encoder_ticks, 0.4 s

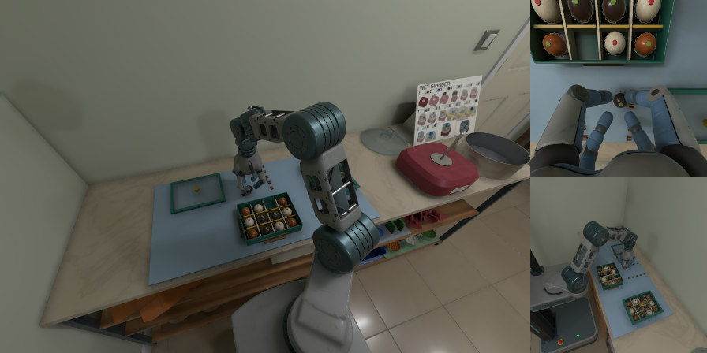R joints 40 -61 27 96 0 57 -25, 570 39 74, 0 0 -100, 70 72 0, 36, tips 0 -28 157, 28 0 157, 0 27 158, -27 0 157. Torso joints 512. Base. Camera 17 140 705, 66 -20 -73, -29 -96 0
2505,1352,2355,3140,2050,2699,1762,36,0,-28,157,28,0,157,0,27,158,-27,0,157,512,0,0,2048

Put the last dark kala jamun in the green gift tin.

2495,1361,2376,3128,2044,2688,1769,36,0,-27,157,28,0,157,0,27,158,-27,0,157,512,0,0,2048
